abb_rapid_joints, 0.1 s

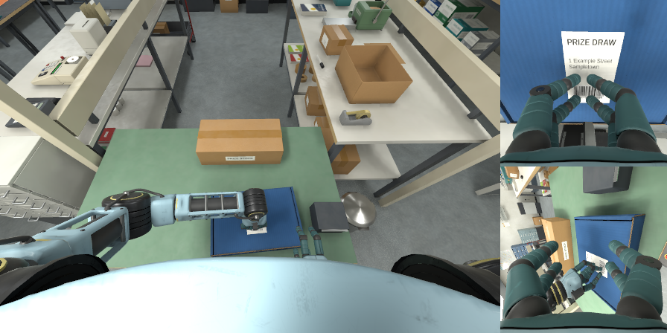R joints -27 56 -73 134 -67 -76 -82, 196 -163 208, 79 0 -62, -62 1 -79, 70, tips 18 -43 131, 19 43 131, -19 43 131, -19 -43 131. L joints 36 14 -91 91 -143 79 -2, 281 -13 86, -1 0 -100, 10 -100 0, 7, tips 18 12 131, 19 -12 131, -19 -12 131, -19 12 131. Torso joints 920. Base. Head 0 60. Camera 118 -1 803, 50 0 -87, 0 -100 0
T_ROB_R: MoveAbsJ [-27.4,56.2,-72.8,134.4,-66.9,-75.9,-81.7], vmax, fine, tool0;
T_ROB_R: g_MoveTo 69.8;
T_ROB_R: Set_thumb [18.5,-42.9,131.1];
T_ROB_R: Set_index [18.6,43.0,130.9];
T_ROB_R: Set_middle [-18.6,42.6,131.1];
T_ROB_R: Set_ring [-18.6,-42.6,130.9];
T_ROB_L: MoveAbsJ [35.8,14.4,-90.6,91.3,-143.0,79.1,-1.8], vmax, fine, tool0;
T_ROB_L: g_MoveTo 7.3;
T_ROB_L: Set_thumb [18.3,11.8,130.9];
T_ROB_L: Set_index [18.6,-11.8,131.0];
T_ROB_L: Set_middle [-18.6,-12.0,131.1];
T_ROB_L: Set_ring [-18.6,11.6,131.1];
Set_torso [919.9];
Set_base [0.0,0.0,0.0];
Set_head [0.0,60.1];

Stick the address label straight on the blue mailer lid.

T_ROB_R: g_MoveTo 70.2;
T_ROB_R: Set_thumb [18.5,-43.0,130.9];
T_ROB_R: Set_index [18.6,43.4,130.8];
T_ROB_R: Set_middle [-18.6,42.8,131.0];
T_ROB_R: Set_ring [-18.6,-43.2,130.8];
T_ROB_L: MoveAbsJ [35.5,14.0,-90.9,90.1,-143.2,78.3,-2.0], vmax, fine, tool0;
T_ROB_L: g_MoveTo 7.7;
T_ROB_L: Set_thumb [18.3,12.0,130.9];
T_ROB_L: Set_index [18.6,-12.5,131.1];
T_ROB_L: Set_middle [-18.6,-12.3,131.2];
T_ROB_L: Set_ring [-18.6,12.0,131.2];
Set_head [-0.1,60.1];
